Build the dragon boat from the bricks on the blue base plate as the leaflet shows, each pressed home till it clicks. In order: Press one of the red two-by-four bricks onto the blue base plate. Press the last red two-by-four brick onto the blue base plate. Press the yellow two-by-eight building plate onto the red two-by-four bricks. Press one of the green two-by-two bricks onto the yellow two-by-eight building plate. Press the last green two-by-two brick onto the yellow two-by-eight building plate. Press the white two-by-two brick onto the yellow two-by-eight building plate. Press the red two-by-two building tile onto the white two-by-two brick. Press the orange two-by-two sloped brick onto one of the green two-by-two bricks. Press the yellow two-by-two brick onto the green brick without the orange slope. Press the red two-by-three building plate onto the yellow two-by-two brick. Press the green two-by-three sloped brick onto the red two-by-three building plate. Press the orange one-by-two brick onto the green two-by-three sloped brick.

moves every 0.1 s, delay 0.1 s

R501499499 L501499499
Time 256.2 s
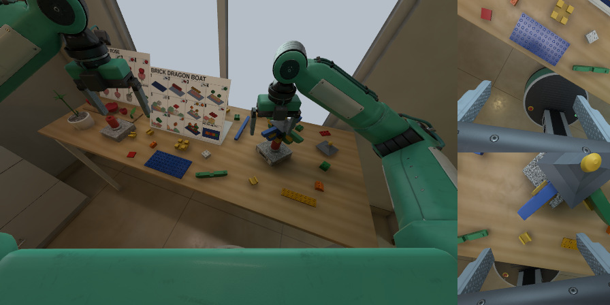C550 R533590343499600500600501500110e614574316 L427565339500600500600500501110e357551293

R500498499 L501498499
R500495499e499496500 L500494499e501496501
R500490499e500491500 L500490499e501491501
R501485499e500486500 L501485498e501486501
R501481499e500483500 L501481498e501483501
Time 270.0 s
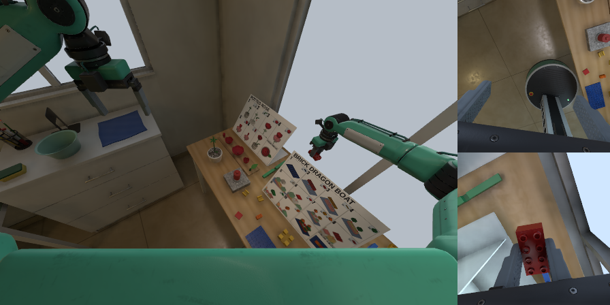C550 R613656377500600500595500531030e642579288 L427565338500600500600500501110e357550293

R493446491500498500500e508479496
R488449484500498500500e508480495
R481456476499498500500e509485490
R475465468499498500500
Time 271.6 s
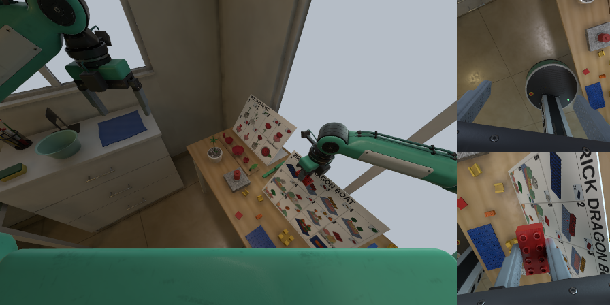C550 R571635324500600500591500542030e651573275 L427565339500600500600500500110e357551293

R474533466
R474535467500498500500
R475536468
R475537468500498500500
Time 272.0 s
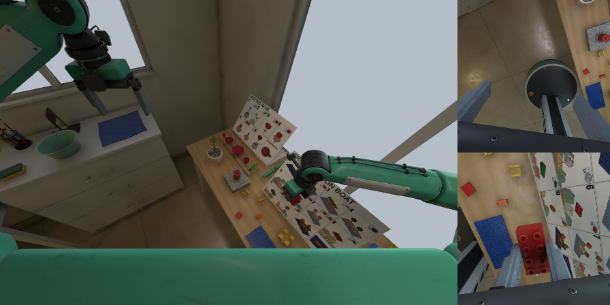C550 R560649310500600500589500545030e647582279 L427565339500600500600500500110e357550293

R476537469500497501500
R476537469e482528508
R477538469500498500500
R477539470500498500500
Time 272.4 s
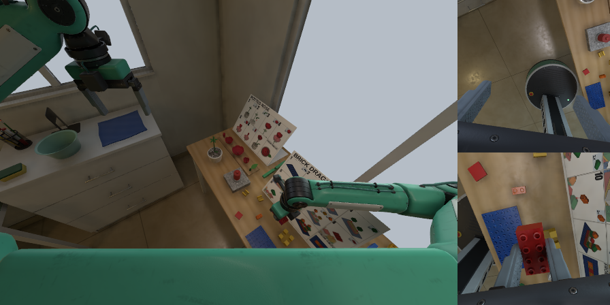C550 R549665297500600500588500548030e640595282 L427565339500600500600500500110e357550293

R477540471500498500500
R479541473501498500500
R484542479501498500500
R490542486500498500500e486521497
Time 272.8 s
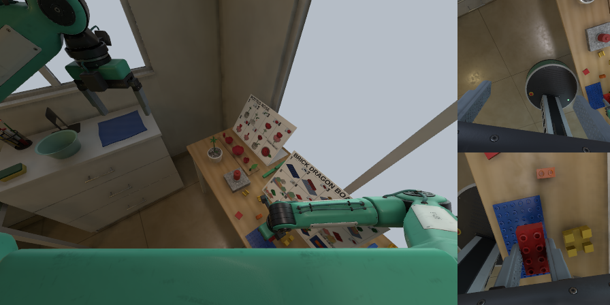C550 R539682285500600500586500550030e631609283 L427565339500600500600500500110e357551293

R496533493e491512498
R500522497e496506498
R500510499
R500503499
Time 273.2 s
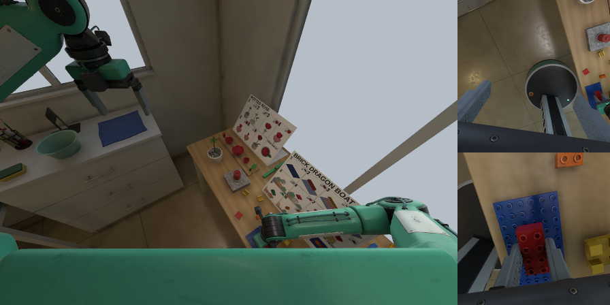C550 R537697281500600500585500552030e626616281 L427566339500600500600500500110e357551293

hold
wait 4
R501500500
hold
hold
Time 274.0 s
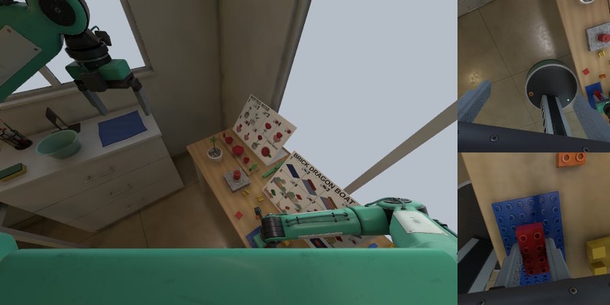C550 R537698281500600500585500552030e626617281 L427566339500600500600500501110e357551293

R501499499
hold
R500500499
R500504498
R500509496500500501500
R500512496
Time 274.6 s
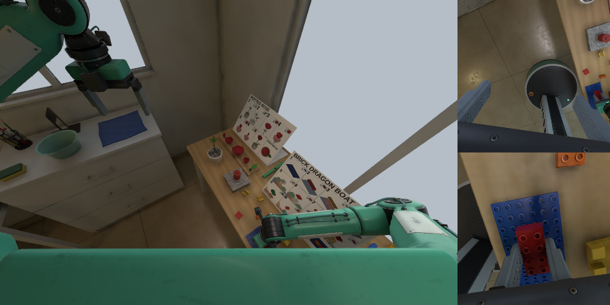C550 R537699281500600500585500552030e626617280 L427566339500600500600500501110e357551293

R500511498
R499507500
R499504501
R501501500
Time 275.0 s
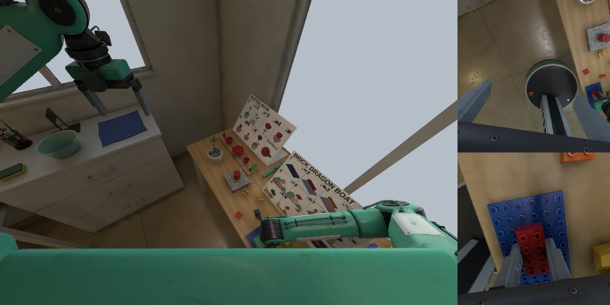C550 R536703280499600500585501552030e625618280 L427566339500600500600500500110e357551294

R502500498
R501503498
R500506499
R500508499
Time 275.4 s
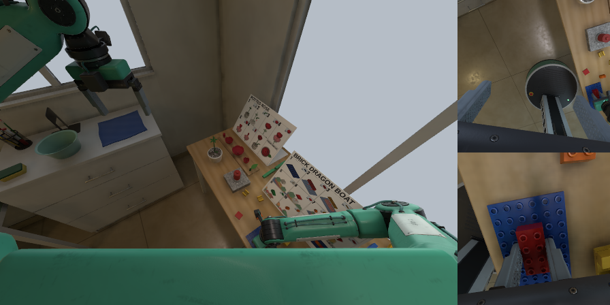C550 R537704280500600500585500552030e625619280 L427566339500600500600500500110e357551294

R500510499
R500511499
R500510499
hold
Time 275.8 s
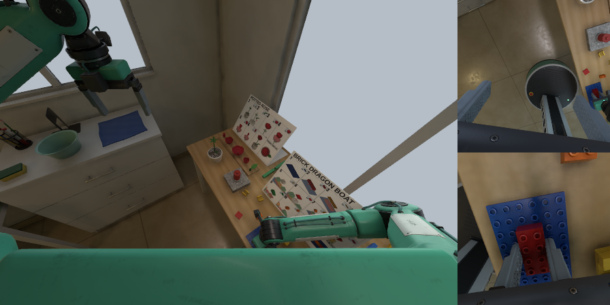C550 R537705281500600500585500552030e625619280 L427566339500600500600500500110e357551294

hold
R500505499
R500501499500500500518
R500500499
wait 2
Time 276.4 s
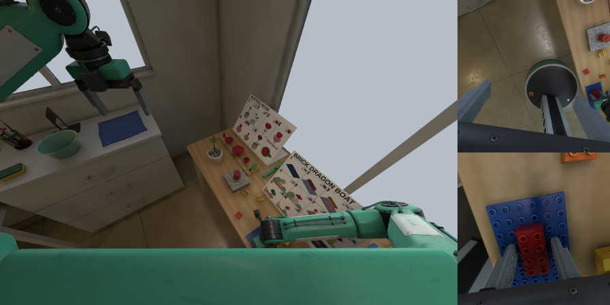C550 R537705280500600500586500552048e625619279 L427566339500600500600500501110e357551293

hold
hold
hold
R500494500
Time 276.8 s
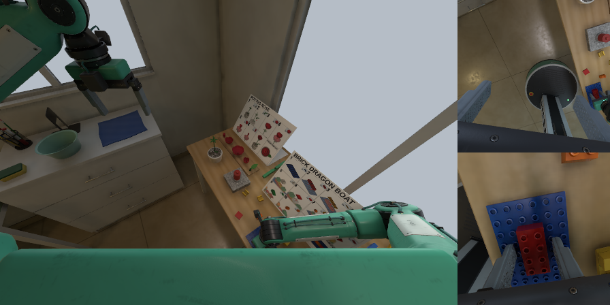C550 R537705280500600500585500552048e625619279 L427565339500600500600500500110e357551294

R500487499
R501481499
R501478499e505491506
R500481499
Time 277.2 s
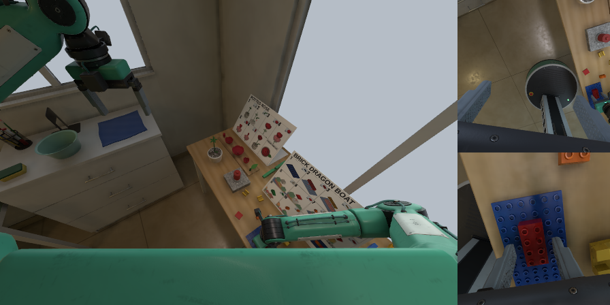C550 R537699280500600500585500552048e626618280 L427566339500600500600500500110e357551294

R500487500
R500493499
hold
hold
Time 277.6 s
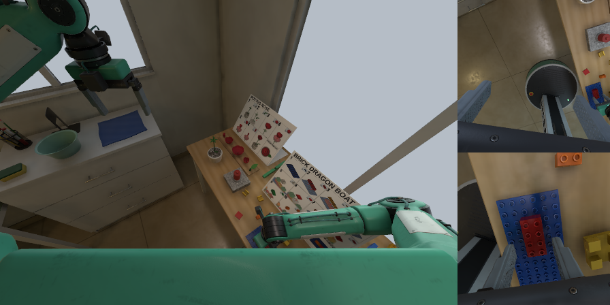C550 R537694280500600500585500552048e627615281 L427565339500600500600500501110e357551293

hold
B497499497
B487496487
B472491474
B459487461
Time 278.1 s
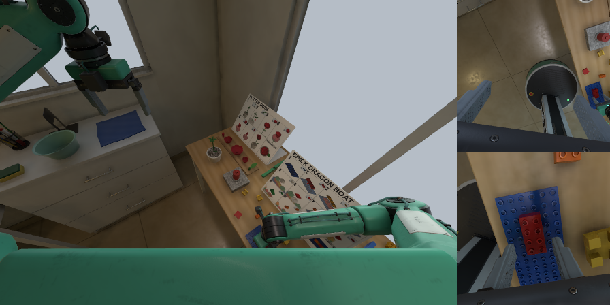C550 R537694279500600499585500552048e628615279 L428566338501600500600500501110e358550292

B449485452
B444484446
B444484447
B448484450
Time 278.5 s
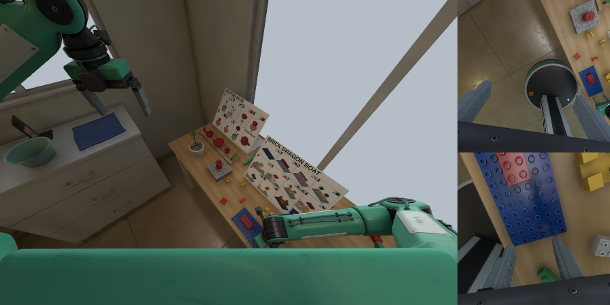C550 R536694280500600500585500552048e627615281 L427565338500600500600500500110e356550293

B456487457
R499500502500500500500 B467490468
B482495482
hold
